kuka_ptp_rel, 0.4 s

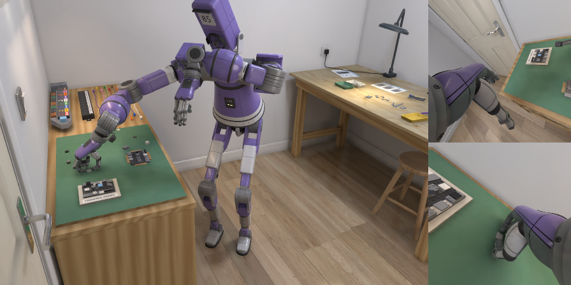R joints 98 48 -70 68 40 -73 73, 656 -409 7, 0 0 -100, 67 -74 0, 11, tips 17 29 106, 18 65 107, 7 44 74, -10 40 66. L joints 132 16 -78 99 66 -98 79, 532 -39 250, 0 0 -100, -100 0 0, 96, tips 15 12 123, 21 -106 124, 4 -106 125, -13 -107 122. Torso joints 364. Base. Camera 1662 457 766, -84 -28 -46, -31 95 0

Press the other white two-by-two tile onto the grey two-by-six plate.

R: GRIP(3.4)
R: SET_thumb({thumb_x 0.0, thumb_y 2.4, thumb_z 0.2})
R: SET_index({index_x 0.4, index_y -5.1, index_z 0.2})
